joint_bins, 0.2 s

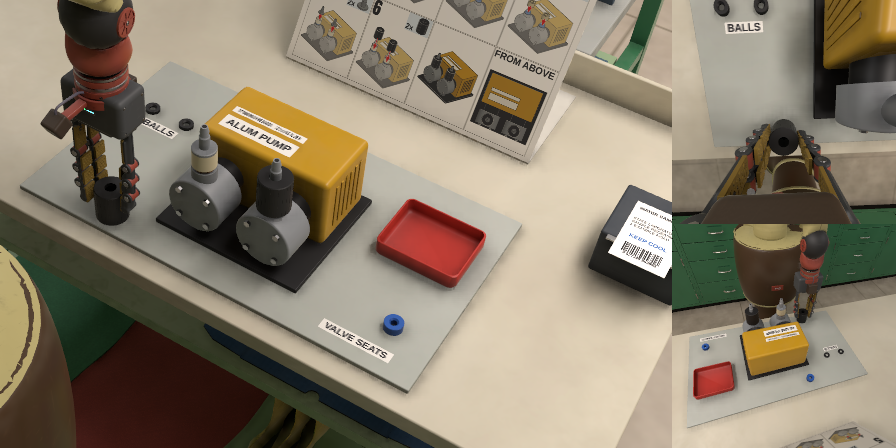R joints -8 8 46 109 0 17 6, 426 58 855, 0 0 -100, 5 -100 0, 42. Torso joints 270. Camera -322 -680 1880, 61 33 -72, 55 -83 9

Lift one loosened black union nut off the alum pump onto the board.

128 128 128 128 128 129 129 108 128
